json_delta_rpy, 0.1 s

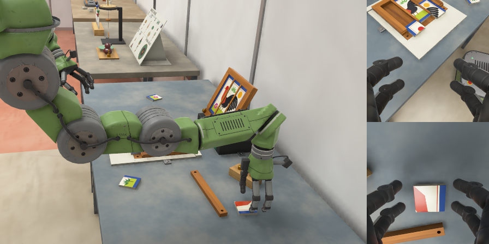R 608 -415 835, 0 0 -100, -58 -82 0, 70, tips 18 -43 146, 18 43 145, -18 43 146, -18 -43 145. L 494 336 945, 18 -69 -70, -97 -26 0, 70, tips 18 43 145, 18 -43 145, -18 -43 145, -18 42 146. Base. Camera -195 -890 1510, 64 63 -44, 72 -69 7

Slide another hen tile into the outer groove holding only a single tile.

{"right": {"position": {"x": -0.9, "y": -1.0, "z": -6.7}}}
